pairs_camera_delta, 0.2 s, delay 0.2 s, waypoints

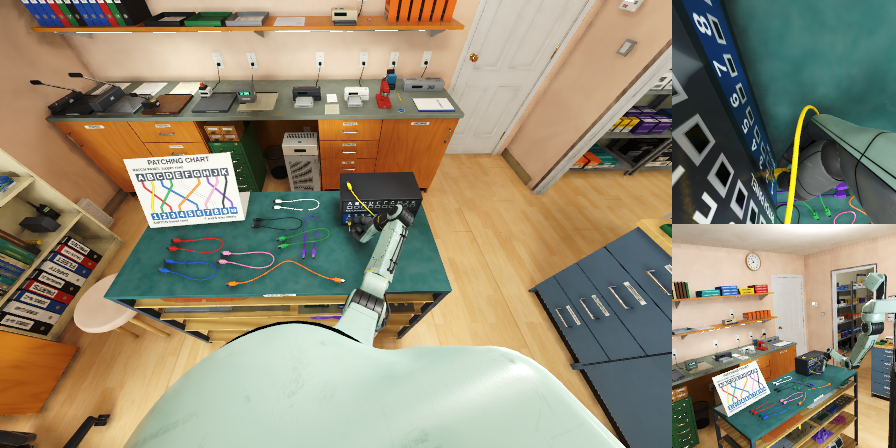R 67 -11 973, -71 -37 59, 0 85 53, 0, tips 14 50 147, 21 73 151, 8 54 76, -13 51 67. Base. Head -31 52. Camera 1677, 0 -62 -79

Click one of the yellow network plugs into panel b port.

position x=-2 y=-6 z=+5 rotation rx=-2.3 ry=-1.6 rz=-1.8 grip=+1 thumb thumb_x=+9 thumb_y=+29 thumb_z=-13 index index_x=+6 index_y=-34 index_z=-15 middle middle_x=+0 middle_y=-1 middle_z=+0 ring ring_x=+0 ring_y=+0 ring_z=+0 | base forward=+0 left=+0 turn_left=+0.0
